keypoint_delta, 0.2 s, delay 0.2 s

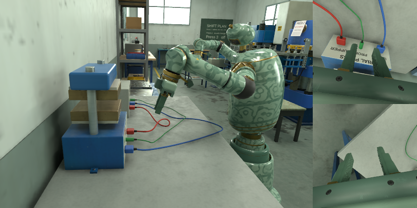R 295 237 1602, -10 95 -28, -33 -30 -90, 50. L 13 262 801, -33 94 -2, 8 1 -100, 31. Base. Camera 441, 1 29 96, 100 -3 0

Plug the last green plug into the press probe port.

done
